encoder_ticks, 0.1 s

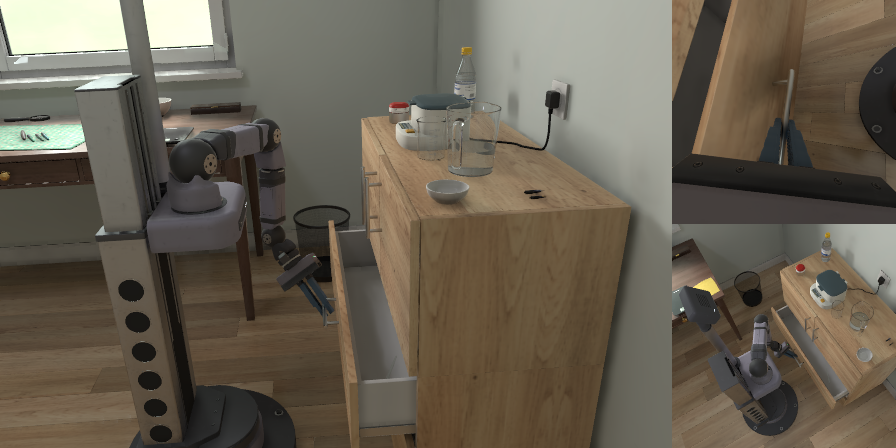R joints -60 85 102 -88 42 69, 354 146 61, 53 -42 -74, -81 0 -58, 12. Torso joints 569. Camera 330 -1276 938, 4 92 -39, 100 -6 -4
1362,3012,3205,1041,2524,2836,12,569

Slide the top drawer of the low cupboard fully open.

1243,3012,3253,1116,2500,2894,0,569
